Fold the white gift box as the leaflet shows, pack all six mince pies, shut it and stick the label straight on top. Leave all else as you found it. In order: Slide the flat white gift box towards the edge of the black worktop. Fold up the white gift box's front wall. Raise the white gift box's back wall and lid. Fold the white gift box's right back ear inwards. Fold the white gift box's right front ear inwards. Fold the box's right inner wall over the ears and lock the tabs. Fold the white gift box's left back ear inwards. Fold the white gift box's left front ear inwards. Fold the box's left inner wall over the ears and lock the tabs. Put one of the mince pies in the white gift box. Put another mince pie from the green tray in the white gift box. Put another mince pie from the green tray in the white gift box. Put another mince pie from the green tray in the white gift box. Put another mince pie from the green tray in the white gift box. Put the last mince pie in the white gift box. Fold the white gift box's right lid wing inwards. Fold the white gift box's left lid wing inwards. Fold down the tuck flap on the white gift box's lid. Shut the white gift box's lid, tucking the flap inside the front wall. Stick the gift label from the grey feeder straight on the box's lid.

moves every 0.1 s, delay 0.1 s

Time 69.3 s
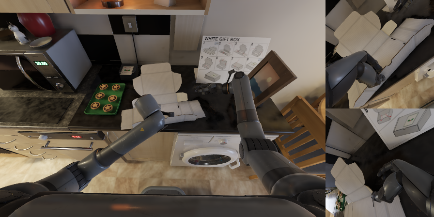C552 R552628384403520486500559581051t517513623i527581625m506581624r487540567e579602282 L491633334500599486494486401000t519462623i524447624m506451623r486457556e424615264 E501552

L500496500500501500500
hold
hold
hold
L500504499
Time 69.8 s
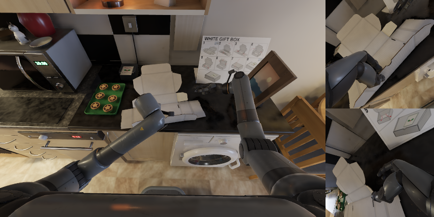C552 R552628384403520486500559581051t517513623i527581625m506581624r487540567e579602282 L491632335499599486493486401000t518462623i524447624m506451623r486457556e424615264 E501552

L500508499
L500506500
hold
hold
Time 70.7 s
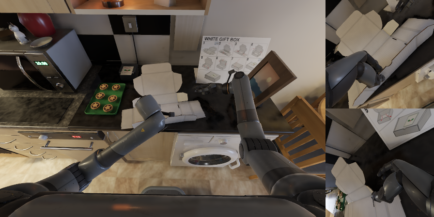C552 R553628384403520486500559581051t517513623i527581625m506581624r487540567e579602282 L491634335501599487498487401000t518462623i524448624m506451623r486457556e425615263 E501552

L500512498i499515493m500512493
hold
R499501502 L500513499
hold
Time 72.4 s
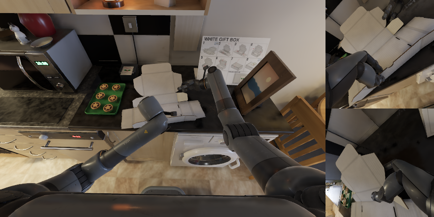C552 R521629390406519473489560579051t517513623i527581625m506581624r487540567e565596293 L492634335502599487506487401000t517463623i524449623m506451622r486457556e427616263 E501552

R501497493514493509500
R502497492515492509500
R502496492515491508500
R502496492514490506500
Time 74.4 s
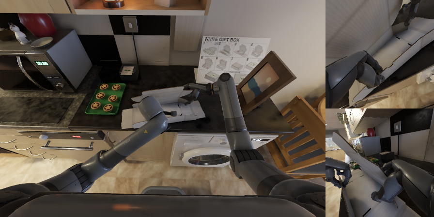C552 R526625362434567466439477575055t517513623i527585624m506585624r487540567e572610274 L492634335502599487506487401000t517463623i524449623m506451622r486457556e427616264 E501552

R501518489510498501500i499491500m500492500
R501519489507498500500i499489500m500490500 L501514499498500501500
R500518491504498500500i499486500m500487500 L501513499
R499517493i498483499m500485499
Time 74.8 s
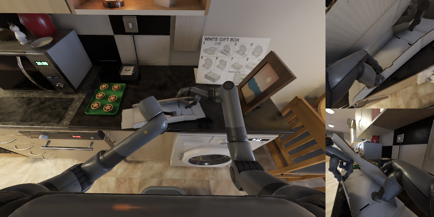C552 R527627359431570481440460569060t517513623i527590625m506590625r487540567e571615267 L492634335502599488506488401000t516464623i524450623m506451622r486457556e427616263 E501552

R499516494i498480499m500483499
Ri498479499m500481498
Ri498477499m500480498
Ri498476498m500479498
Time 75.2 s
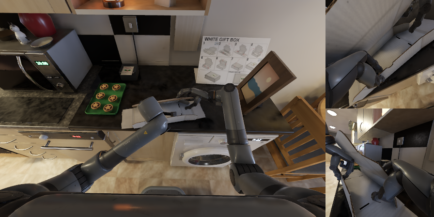C552 R527628359430569483441456568060t517513623i527589624m506589625r487540567e571615265 L492634335502599489506489401000t516464623i524450623m506451622r486457556e427616263 E501552

Ri498475498m500478497
Ri498474497m500477497 L501513501
Ri498474498m500477497
Ri498474497m500477496
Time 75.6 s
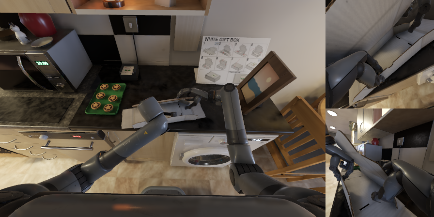C552 R527627359429569483441456568057t517513623i527586624m506586625r487540567e571615265 L492634335502599489506489401000t516464623i524450623m506451622r486457556e427616263 E501552

Ri498474497m500477496
Ri498473497m500477496
R502518496494498496500i498473496m500476495
R502515501487498495500i498473496
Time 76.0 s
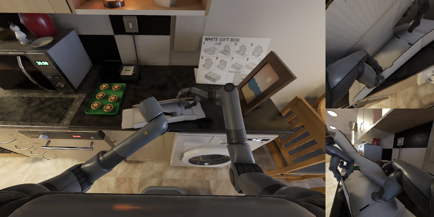C552 R527627359429569483441456568055t517513623i527584625m506584625r487540567e571615266 L492634335502599489506489401000t516464623i524450623m506451622r486457556e427616263 E501552

R502513506480498494500m500477495
R503512510478498493500
R505512513477499493500
R505510514477500493500i499486497m500484496
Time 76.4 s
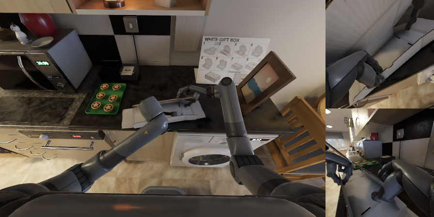C552 R526626362433567469438472573045t517513623i526572624m506577624r487540567e572611273 L492634335502599489506488401000t516464623i524450623m506451622r486457556e427616264 E501552

R504506514477500494500i499492498m500487496
R505505514477500494500i500496499m500489497
R504503515478501495500i500501500m500494498
R501501516480503497500i500506501m500499500
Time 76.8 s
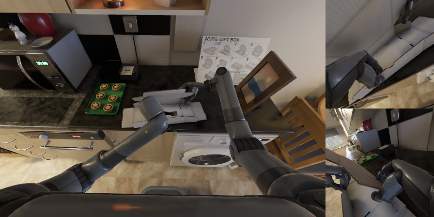C552 R526625367437559449437500577036t517513623i525564622m506568622r487540567e572602285 L492634335502599487506487401000t516464623i524450623m506451622r486457556e427616263 E501552

R498501515482505499500i501508501m500502500 L499512500
R497502514483508500500i501510501m500509502 L499512499
R497503514483510501500i501510501m500510502
R498504515483510502500i501508501m500510502
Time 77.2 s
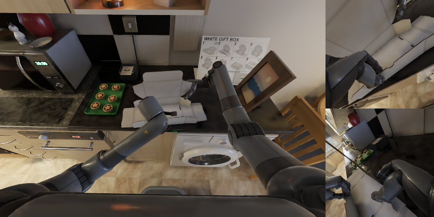C552 R525625372435544439442523578042t517513623i526572624m506570623r487540567e569594294 L492634335502599487506487401000t516464623i524450623m506451622r486457556e427616263 E501552

R498504515484510502500m500508501 L498513500
R498504514485511502500i500502500m500504500
R501505515485511502500i500501500m500501500
R509507517487511500500 L499513500
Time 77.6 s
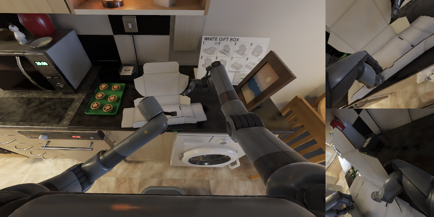C552 R524625377424527441454541579051t517513623i527580625m506581624r487540567e567588299 L491634335502599487506487401000t516464623i524450623m506451622r486457556e427616263 E501552

R517509519490512497500t500502500
R521509517495509494500t500501500i500499500m500499500e500466515
R519508513500505491500e501481509
R517506508504501488500e501516491 L499513499
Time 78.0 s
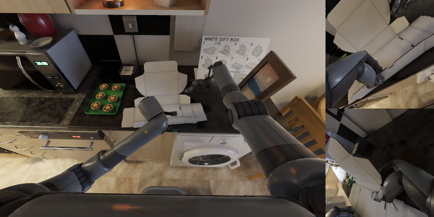C552 R530628384416522450468554578050t517514623i527581625m506581624r487540567e566576306 L492634335502599487506487401000t516464623i524450623m506451622r486457556e427616263 E501552

R514505503506498486500e501532483
R513502501508497485500e502527485
R511502501509496484500e503520487
R510503501509495484500
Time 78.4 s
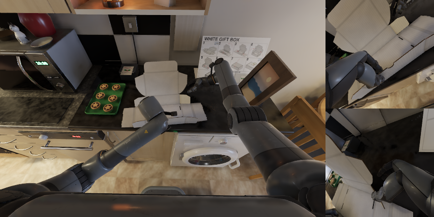C552 R537630386423542452477552582050t517514623i527580625m506580624r487540567e567584301 L492634335502599487506487401000t516464623i524450623m506451622r486457556e427616263 E501552

R510504501509495484500
R511504500509495484500
R511504500508495484500
R510505499507493485500
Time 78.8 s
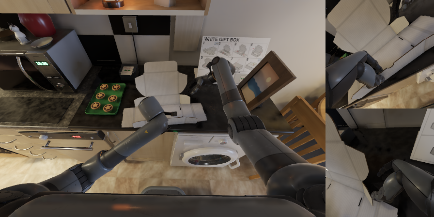C552 R542632385440566455483544588050t517514623i527580625m506580624r487540567e569591297 L492634335502599487506487401000t516464623i524450623m506451622r486457556e427616263 E501552

R508507498505490486500
R507508497503489488500 L499513500
R507507498502490490500
R504505499501494494500
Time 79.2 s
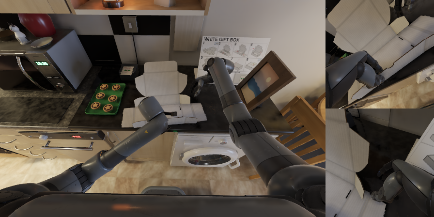C552 R547634384461581455480540589050t517514623i527580625m506580624r487540567e571592295 L492634335502599487506487401000t516464623i524450623m506451622r486457556e427616263 E501552

hold
R500502502
R500502502499500500500
hold
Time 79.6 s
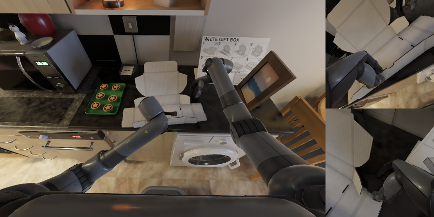C552 R548635383468583454478540589050t517514623i527580625m506580624r487540567e571592295 L492634335502599487506487401000t516464623i524450623m506451622r486457556e427616263 E501552

R499502501500499500500
R492503489505498500500e500522482
R484504473511496499500e501542461
R480498465512496499500
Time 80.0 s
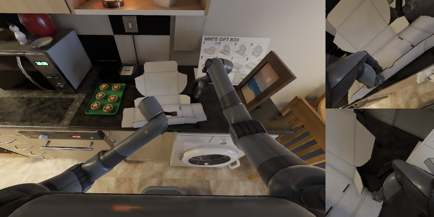C552 R547635381469584456476538589050t517514623i527580625m506580624r487540567e571595292 L492634335502599487506487401000t516464623i524450623m506451622r486457556e427616263 E501552

R479490466509498500500
R478490472510499502500
R476493478513499504500
R474498485516499505500
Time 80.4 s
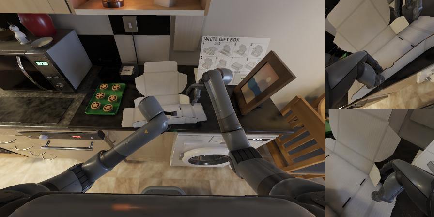C552 R538632367470591471473521594050t517514623i527580625m506580624r487540567e571611275 L492634335502599487506487401000t516464623i524450623m506451622r486457556e427616263 E501552

R471504491517499506500e495516465
R471509499518500506500e497512470
R474514505518500506500e502508475
R479516509516500505500e503505482
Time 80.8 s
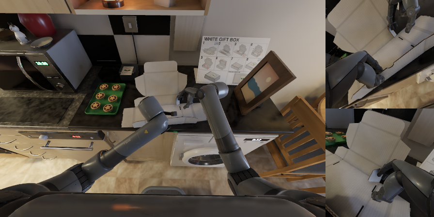C552 R526632363463593495472494596049t517514623i526579624m506580624r487540567e568618260 L492634335502599487506487401000t516464623i524450623m506451622r486457556e427616263 E501552

R485516511513500504500
R495510507509500503500
R505502500t500499500i500502500m500502500
R518494493t500493500i501507500m500508500
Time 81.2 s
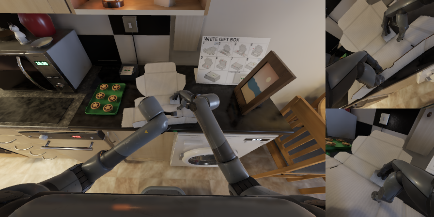C552 R519637366457589514473473593049t517514623i527579625m506579624r487540567e569620253 L492634335502599487506487401000t516464623i524450623m506451622r486457556e427616263 E501552

R528488487t500488500i501513500m500512500
R534484480i501512500
R534480474499499500500i501506500
R524474473500498499500i500501500
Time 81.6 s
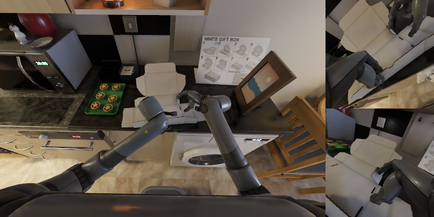C552 R530632360457589515474472592070t517504623i528591625m506590624r487540567e575619247 L492634335502599487506487401000t516464623i524450623m506451622r486457556e427616263 E501552

R510468475501498499500i500499500
R501476470503497498500
R499491462506494497500i500499500
R499510468509493497500e502497458
